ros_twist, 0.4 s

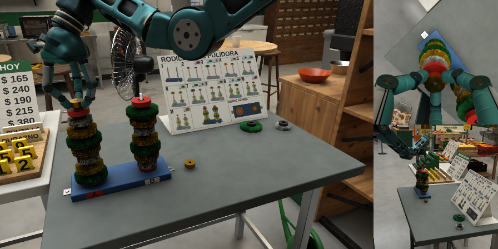R 599 191 246, -1 0 -100, -17 -99 0, 24, tips 0 -21 152, 16 9 151, -18 11 152. Base. Camera 29 472 452, 58 -69 -42, -77 -64 -2

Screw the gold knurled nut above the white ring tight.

twist: {linear: {x: 0.000, y: 0.000, z: 0.002}, angular: {x: 0.01, y: -0.01, z: -0.92}}
gripper: {position: 0.009}
thumb: {thumb_x: 0.000, thumb_y: 0.008, thumb_z: -0.007}
index: {index_x: -0.010, index_y: -0.005, index_z: -0.010}
middle: {middle_x: 0.010, middle_y: -0.007, middle_z: -0.010}
cmd_vel: {linear: {x: 0.000, y: 0.000}, angular: {z: 0.000}}
